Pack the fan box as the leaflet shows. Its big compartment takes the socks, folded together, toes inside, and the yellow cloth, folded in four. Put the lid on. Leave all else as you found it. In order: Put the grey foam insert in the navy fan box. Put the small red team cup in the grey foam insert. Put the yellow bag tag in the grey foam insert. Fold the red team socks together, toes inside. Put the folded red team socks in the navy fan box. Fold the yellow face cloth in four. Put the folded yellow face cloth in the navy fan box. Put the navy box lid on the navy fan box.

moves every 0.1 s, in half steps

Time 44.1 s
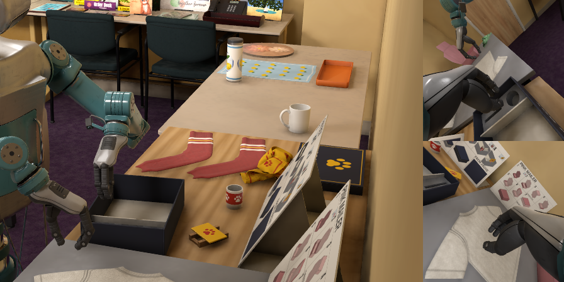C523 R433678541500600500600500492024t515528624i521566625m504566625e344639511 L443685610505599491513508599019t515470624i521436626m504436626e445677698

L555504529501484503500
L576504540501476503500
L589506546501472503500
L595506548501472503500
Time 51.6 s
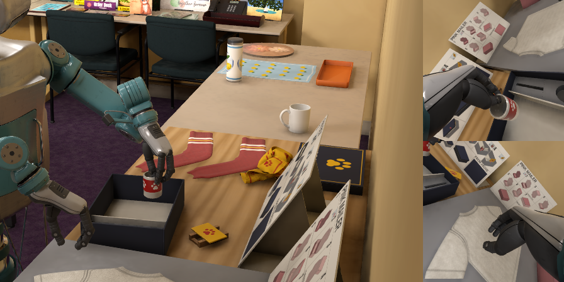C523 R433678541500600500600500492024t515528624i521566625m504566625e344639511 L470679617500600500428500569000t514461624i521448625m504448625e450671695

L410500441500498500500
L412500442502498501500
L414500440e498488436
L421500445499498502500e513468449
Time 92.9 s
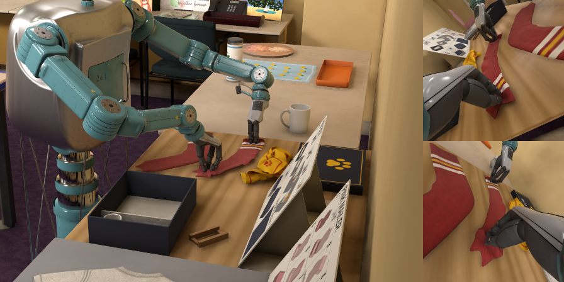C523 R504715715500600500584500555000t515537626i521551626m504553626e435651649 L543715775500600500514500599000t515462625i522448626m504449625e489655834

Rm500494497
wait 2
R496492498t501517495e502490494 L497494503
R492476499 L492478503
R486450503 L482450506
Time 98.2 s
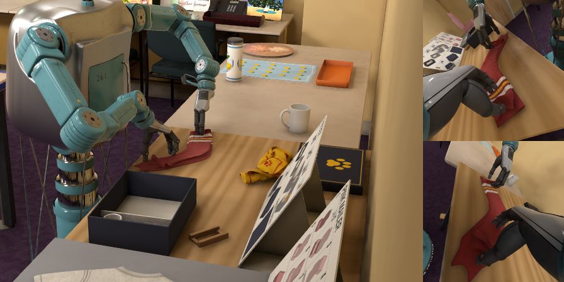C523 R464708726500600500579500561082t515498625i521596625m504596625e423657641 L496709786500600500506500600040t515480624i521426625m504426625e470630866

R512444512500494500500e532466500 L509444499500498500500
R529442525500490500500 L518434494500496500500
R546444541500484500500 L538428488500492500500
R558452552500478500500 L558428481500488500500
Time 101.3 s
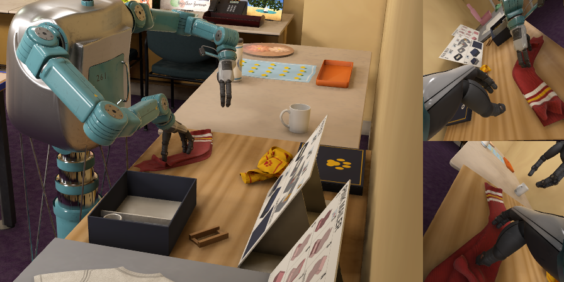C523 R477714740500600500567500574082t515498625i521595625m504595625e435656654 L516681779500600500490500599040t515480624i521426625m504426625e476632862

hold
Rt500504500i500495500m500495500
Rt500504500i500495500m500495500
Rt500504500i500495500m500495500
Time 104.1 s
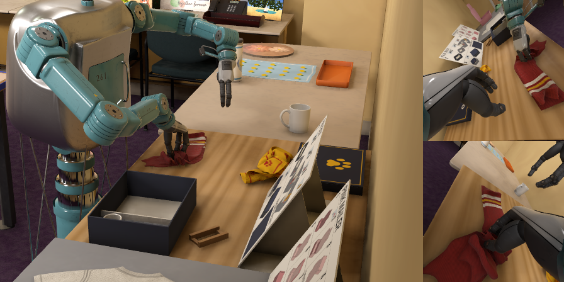C523 R477714740500600500567500574010t514530626i522554627m505556626e435656654 L516681779500600500490500599040t515480624i521426625m504426625e476632862

Rt501503499i499492498m500494499
Ri499496499m500494500
Rm500494499
Rm500493499
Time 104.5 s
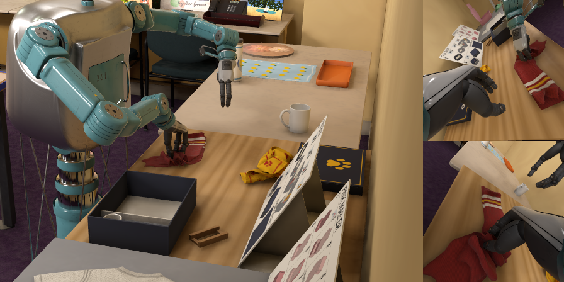C523 R477714740500600500567500574009t515528625i521552626m504552626e435656654 L516681779500600500490500599040t515480624i521426625m504426625e476632862

Rt501515496i499491496m500496497
Rt502525493i498485494m500494496
Rt504533488i498480491m501491494
Rt504532488
hold
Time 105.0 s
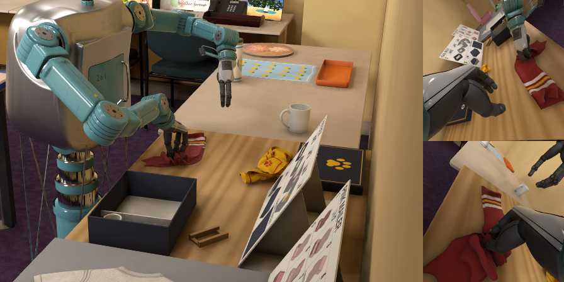C523 R477714740500600500567500574006t514529625i520549625m505552626e435656654 L516681779500600500490500599040t515480624i521426625m504426625e476632862

hold
Rt504532488m499490495
hold
hold
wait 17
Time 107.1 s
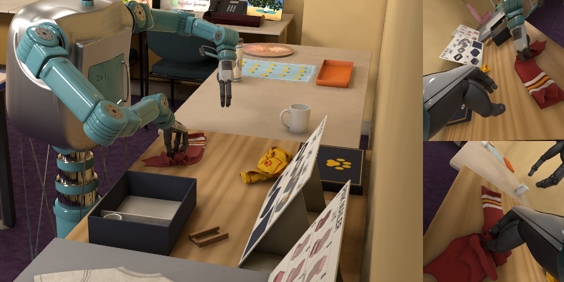C523 R477714740500600500567500574006t514530625i520549625m504552626e435656654 L516681779500600500490500599040t515480624i521426625m504426625e476632862

R502488501
R504472506
R507442514
R509418519
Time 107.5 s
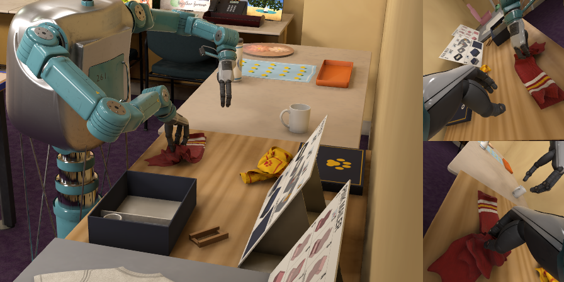C523 R478706741500600500567500574006t514530625i520549625m504552626e437654654 L516681779500600500490500599040t515480624i521426625m504426625e476632862

R510404522e537450509
R510400524502498501500e538444512
R509398521500492500500
R506398518500484500500
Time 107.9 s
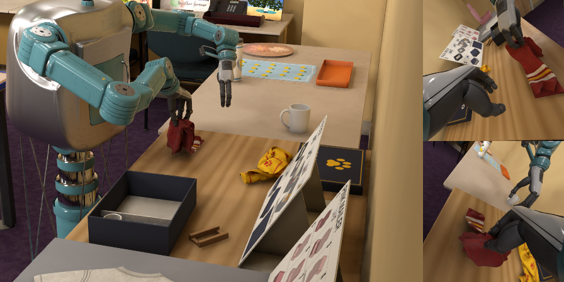C523 R480685746500600500565500576006t514530625i520549625m504552626e445643656 L516681779500600500490500599040t515480624i521426625m504426625e476632862

R506398511500474500500
R505396509499468502500
R504396506499464502500
R501396507500462500500
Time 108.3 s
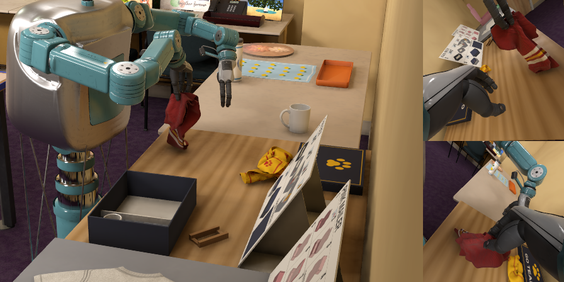C523 R481663747500600499545501589006t515530625i520549625m504552626e450629657 L516681779500600500490500599040t515480624i521426625m504426625e476632862

R502400505502462501500
R502406505502464501500
R502430505500472500500
R501456503500482500500m501490495
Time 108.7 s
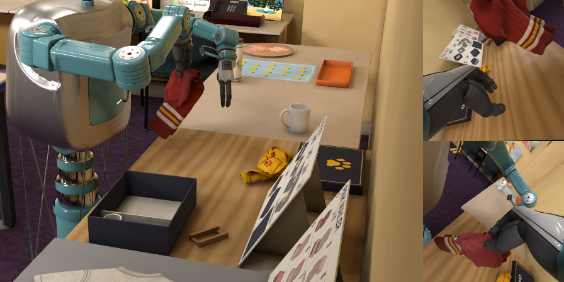C523 R481646749500600500524500597006t515529625i520549625m504551626e452620661 L516681779500600500490500599040t515480624i521426625m504426625e476632862

R500478500
R500492500
hold
hold
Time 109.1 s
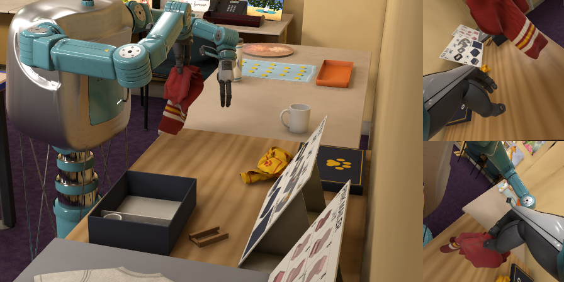C523 R481644749500600500522500598006t516529625i520549625m505551626e453619661 L516681779500600500490500599040t515480624i521426625m504426625e476632862

hold
hold
hold
R501502498
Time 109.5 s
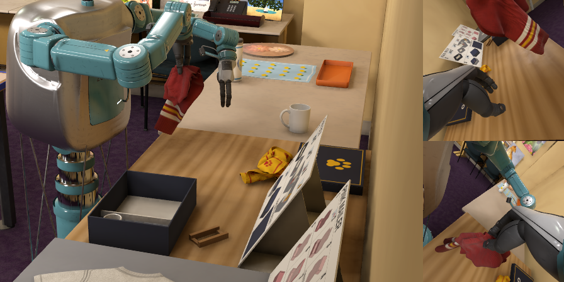C523 R481644749500600500522500598006t516529625i520549625m505551626e453619661 L516681779500600500490500599040t515480624i521426625m504426625e476632862

hold
hold
hold
hold
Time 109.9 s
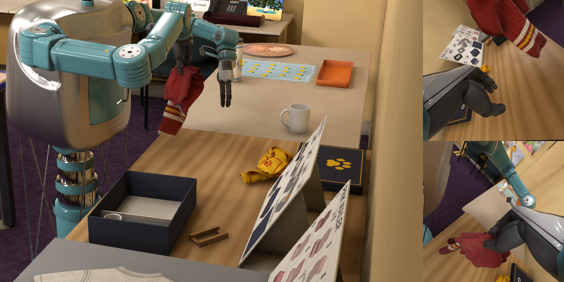C523 R481645748500600500522500598006t516529625i520549625m505551626e453619661 L516681779500600500490500599040t515480624i521426625m504426625e476632862

hold
hold
hold
hold
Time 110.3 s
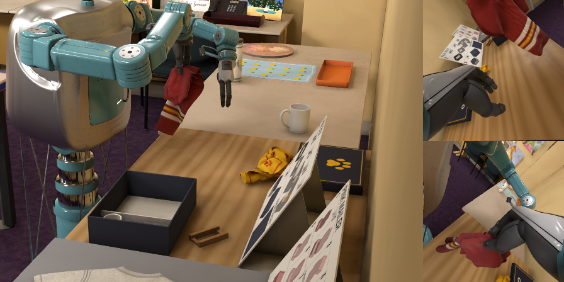C523 R481645748500600500522500598006t516529625i520549625m505551626e453619661 L516681779500600500490500599040t515480624i521426625m504426625e476632862

hold
hold
hold
hold
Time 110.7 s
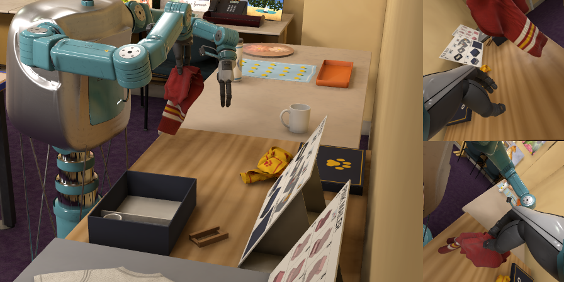C523 R481645748500600500522500598006t516529625i520549625m505551626e453619661 L516681779500600500490500599040t515480624i521426625m504426625e476632862

hold
hold
hold
hold
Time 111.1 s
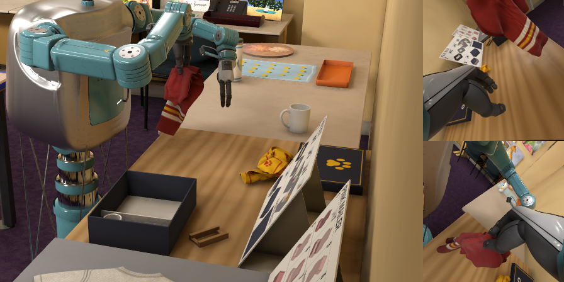C523 R481645748500600500522500598006t516529625i520549625m505551626e453619661 L516681779500600500490500599040t515480624i521426625m504426625e476632862

hold
hold
hold
hold
hold
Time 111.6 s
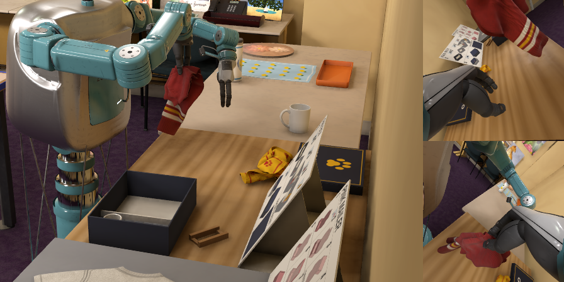C523 R481645748500600500522500598006t516529625i520549625m505551626e453619661 L516681779500600500490500599040t515480624i521426625m504426625e476632862

hold
hold
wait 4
R498500484
R495498465
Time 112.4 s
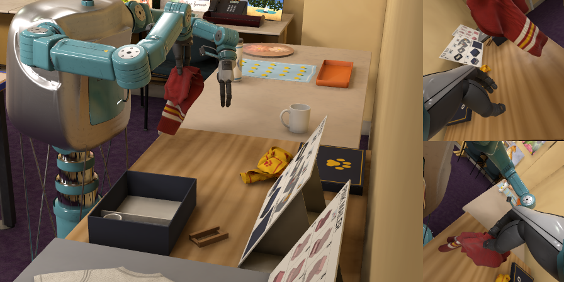C523 R481645746500600500522500597006t516529625i520549625m505551626e452619660 L516681779500600500490500599040t515480624i521426625m504426625e476632862

R492498436
R491498412e461504432
R490498394
R488496389
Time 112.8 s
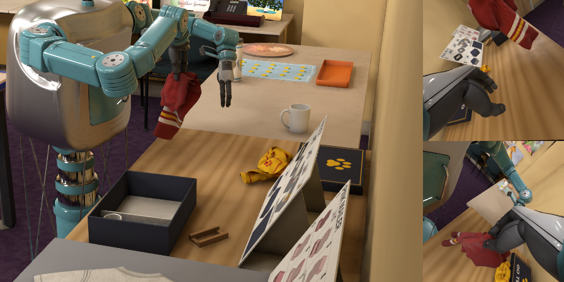C523 R479644728500600501522499597006t516529625i520549625m505551626e445621647 L516681779500600500490500599040t515480624i521426625m504426625e476632862

R488496389
R488496389
R488496389
R488496389
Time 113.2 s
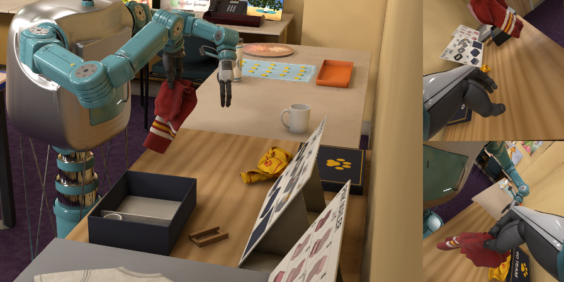C523 R476643704500600501522499598006t516529625i520549625m505551626e431623633 L516681779500600500490500599040t515480624i521426625m504426625e476632862

R488496389e435498453
R488498389
R488498389
R490498390
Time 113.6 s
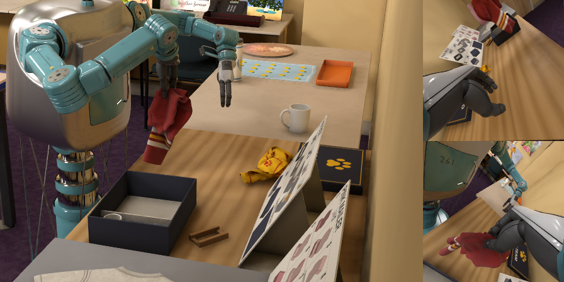C523 R474643681500600501522499598006t516529625i520549625m505551626e417624625 L516681779500600500490500599040t515480624i521426625m504426625e476632862

R490496390
R488498389
R485500390
R483504389e460490486
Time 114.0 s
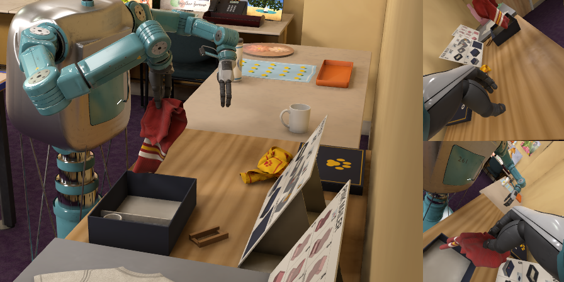C523 R471643658500600501522499598006t516529625i520549625m505551626e407624620 L516681779500600500490500599040t515480624i521426625m504426625e476632862

R481512390e460492488
R477516393e467496491
R478520398e474498494
R481524405
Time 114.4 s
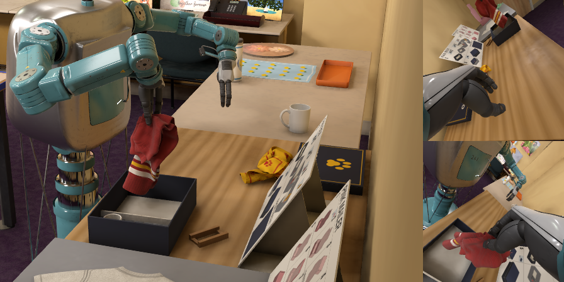C523 R466646635500600501522499598006t516529625i520549625m505551626e400623618 L516681779500600500490500599040t515480624i521426625m504426625e476632862

R484536428
R490548457
R498556484
R501558503
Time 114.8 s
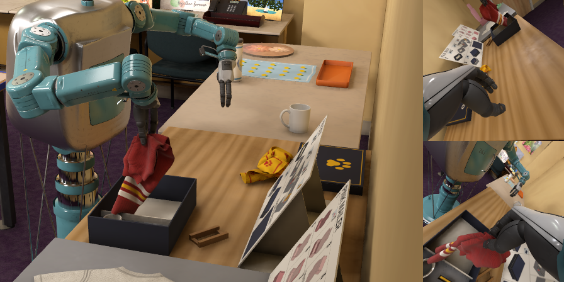C523 R465656628500600501522499598006t516529625i520549625m505551626e398625618 L516681779500600500490500599040t515480624i521426625m504426625e476632862

R501538507
R500514504
hold
hold
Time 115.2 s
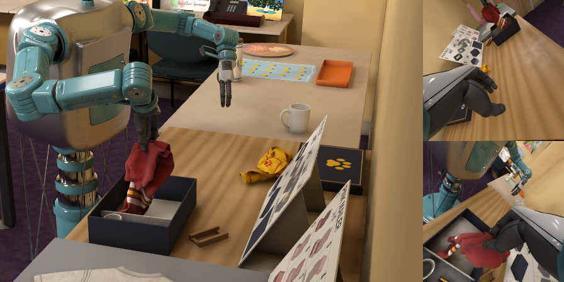C523 R465660628500600500522500598006t516529625i520549625m505551626e397627618 L516681779500600500490500599040t515480624i521426625m504426625e476632862

hold
R505522519
R510546539
R512558550
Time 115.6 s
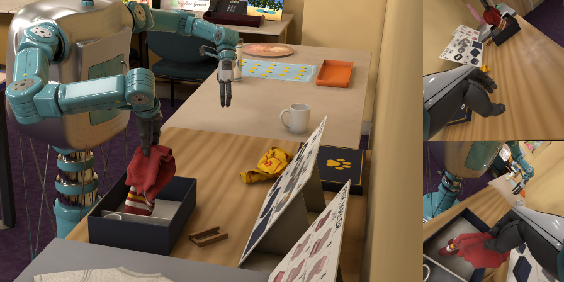C523 R466666633500600500522500598006t516529625i520549625m505551626e396629618 L516681779500600500490500599040t515480624i521426625m504426625e476632862

R513556553
R512554555
R510554554e505518504
R510554554
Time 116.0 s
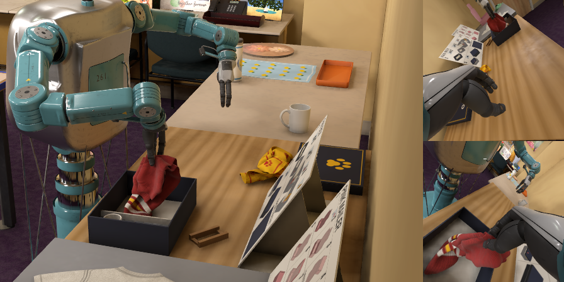C523 R468677645499600500522500598006t516529625i520549625m505551626e397634620 L516681779500600500490500599040t515480624i521426625m504426625e476632862

R513554553
R513552553
R510550550
R508538538
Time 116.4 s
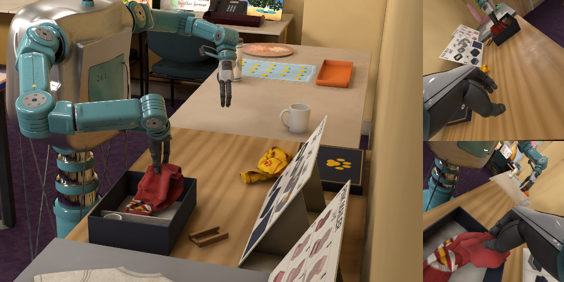C523 R471688655500600500522500598006t516529625i520549625m505551626e399639621 L516681779500600500490500599040t515480624i521426625m504426625e476632862

R504524521
R501514503
R495508485
R492508462
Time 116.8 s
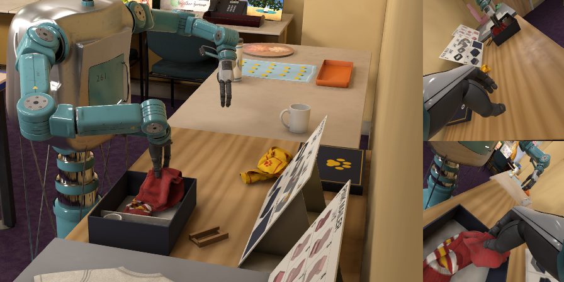C523 R471691655500600500522500598006t516529625i520549625m505551626e399641622 L516681779500600500490500599040t515480624i521426625m504426625e476632862

R487512443503504499500
R485520433509514495500
R482528430514524493500
R482536434518530492500
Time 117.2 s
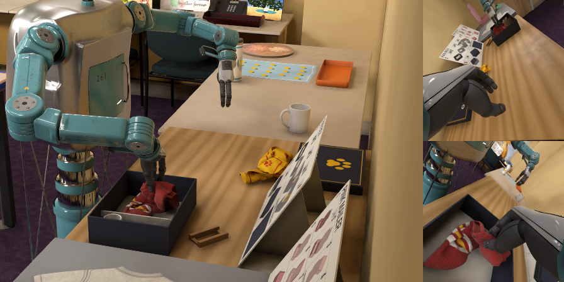C523 R467696641504600507533492594006t515529625i520549625m505551626e393641621 L516681779500600500490500599040t515480624i521426625m504426625e476632862

R484540439518530492500
R487542453513522495500
R490542468507512499500i498481491e494508504
R494534482
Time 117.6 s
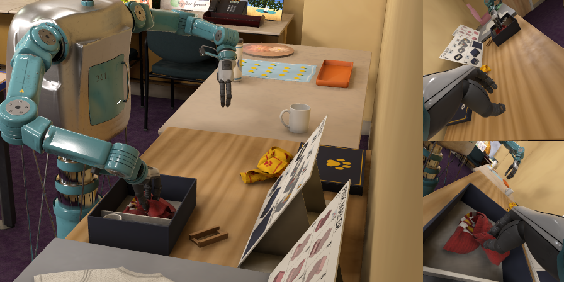C523 R465704633508599515546483587006t515530625i521549625m505552626e388644622 L516681779500600500490500599040t515480624i521426625m504426625e476632862

R498522490i498481491
R497512497t503533488m500489494
R499504497500500500500
R500500500
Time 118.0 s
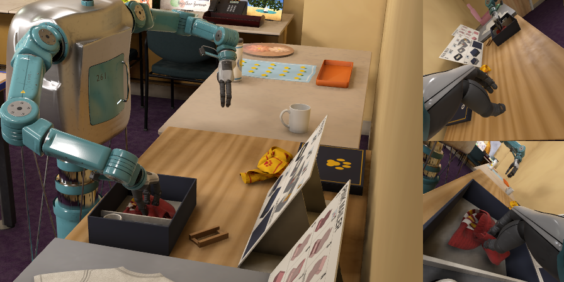C523 R465707632508599515546483587006t515530625i521549625m503552626e388645622 L516681779500600500490500599040t515480624i521426625m504426625e476632862

hold
hold
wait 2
Rt503531489i498483492m501491495
Rt502517494i500499499m501502498
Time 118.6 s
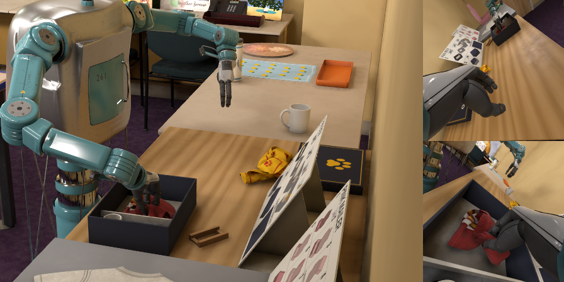C523 R465706632508599515546483587006t515530625i521550626m503552626e388645622 L516681779500600500490500599040t515480624i521426625m504426625e476632862

Rt501497499i500518502m501515500
Rt500487499i500525500m501519499
Rt500484500i499520499m501515499
Ri500513498m500512499
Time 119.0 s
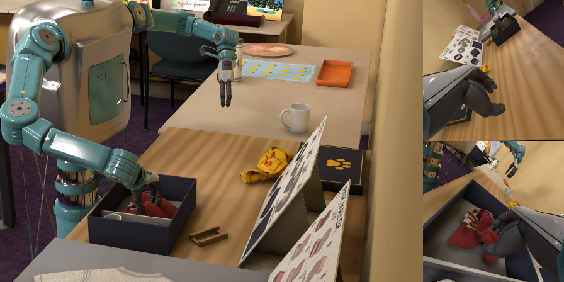C523 R465706632508599515546483587038t515519624i521574626m504572625e388645622 L516681779500600500490500599040t515480624i521426625m504426625e476632862

Rt500496500i500504499m500506500
hold
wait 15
R500498500
R500494500
